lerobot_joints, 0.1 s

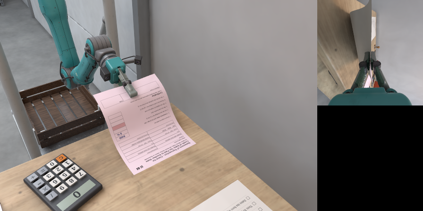R joints -5 7 129 -5 -64 -86, 922 32 1016, 96 0 -29, 29 0 96, 1. Camera 1587 -299 1534, -67 43 -61, 55 84 -1
{"j1.pos": -4.7, "j2.pos": 7.5, "j3.pos": 129.4, "j4.pos": -5.1, "j5.pos": -63.5, "j6.pos": -86.2, "grip.pos": 1}

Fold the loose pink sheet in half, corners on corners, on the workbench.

{"j1.pos": -4.2, "j2.pos": 17.7, "j3.pos": 127.6, "j4.pos": -4.0, "j5.pos": -78.6, "j6.pos": -87.3, "grip.pos": 0}
